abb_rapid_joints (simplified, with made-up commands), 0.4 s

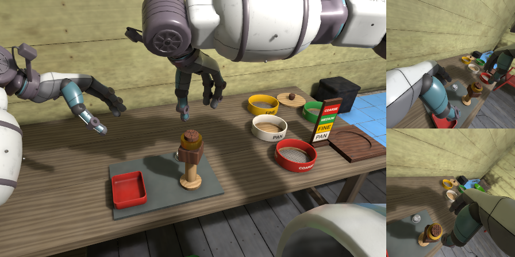R joints 136 -11 -90 85 78 -115 132, 625 296 283, 0 0 -100, 74 -67 0, 71, tips 22 13 153, 30 104 155, 6 105 154. L joints 44 59 24 98 102 -93 17, 602 512 265, -17 -67 -72, -98 18 6, 83, tips 22 -8 153, 30 -111 155, 6 -111 154. Torso joints 371. Base. Camera 50 324 622, 82 -2 -58, -2 -100 1
T_ROB_R: MoveAbsJ [135.9,-11.1,-90.0,84.5,77.5,-115.3,131.8], v10, fine, tool0;
T_ROB_R: g_MoveTo 71.3;
T_ROB_R: Set_thumb [21.7,13.0,153.0];
T_ROB_R: Set_index [29.7,104.3,154.8];
T_ROB_R: Set_middle [5.9,105.2,154.3];
T_ROB_L: MoveAbsJ [43.9,59.0,23.5,98.1,101.6,-93.0,16.6], v10, fine, tool0;
T_ROB_L: g_MoveTo 82.9;
T_ROB_L: Set_thumb [21.5,-7.7,153.3];
T_ROB_L: Set_index [29.8,-111.1,154.9];
T_ROB_L: Set_middle [5.9,-110.8,154.5];
Set_torso [371.4];
Set_base [0.0,0.0,0.0];

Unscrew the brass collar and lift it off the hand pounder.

T_ROB_R: MoveAbsJ [138.1,-17.1,-93.2,77.0,83.6,-115.2,138.5], v100, fine, tool0;
T_ROB_R: g_MoveTo 75.4;
T_ROB_R: Set_thumb [21.8,10.3,153.5];
T_ROB_R: Set_index [29.7,105.4,154.7];
T_ROB_R: Set_middle [5.9,105.9,154.5];
T_ROB_L: MoveAbsJ [45.2,49.2,19.2,95.0,107.3,-89.9,17.9], v200, fine, tool0;
T_ROB_L: g_MoveTo 84.9;
T_ROB_L: Set_thumb [21.7,-5.5,153.4];
T_ROB_L: Set_index [29.8,-110.8,154.8];
T_ROB_L: Set_middle [5.9,-111.2,154.5];
Set_torso [372.3];
Set_base [0.1,-0.1,0.0];
